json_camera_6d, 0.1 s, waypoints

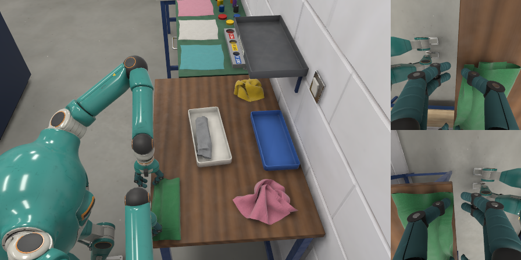R -169 361 1063, -1 68 73, -100 4 -5, 21, tips 0 -19 146, 12 18 147, -12 18 147. L -179 206 1204, -1 67 74, 100 -3 4, 20, tips 0 19 145, 12 -18 147, -12 -18 146. Base. Camera 1045, -1 -68 -74
{"right": {"position": [-0.169, 0.361, 1.063], "rotation": [0.068, 0.733, -0.677, -0.998, 0.045, -0.051], "gripper": 0.021, "thumb": [0.000, -0.019, 0.146], "index": [0.012, 0.018, 0.147], "middle": [-0.012, 0.018, 0.147]}, "left": {"position": [-0.179, 0.206, 1.204], "rotation": [-0.055, -0.738, 0.673, 0.998, -0.034, 0.044], "gripper": 0.020, "thumb": [0.000, 0.019, 0.145], "index": [0.012, -0.018, 0.147], "middle": [-0.012, -0.018, 0.146]}, "base": [0.000, 0.000, 0.000]}

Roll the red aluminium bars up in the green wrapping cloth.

{"right": {"position": [-0.177, 0.363, 1.063], "rotation": [0.054, 0.734, -0.677, -0.999, 0.041, -0.035], "gripper": 0.023, "thumb": [0.000, -0.019, 0.146], "index": [0.012, 0.020, 0.147], "middle": [-0.012, 0.019, 0.147]}, "left": {"position": [-0.188, 0.207, 1.205], "rotation": [-0.055, -0.737, 0.673, 0.998, -0.034, 0.045], "gripper": 0.024, "thumb": [0.000, 0.021, 0.145], "index": [0.012, -0.020, 0.147], "middle": [-0.012, -0.019, 0.146]}, "base": [0.000, 0.000, 0.000]}
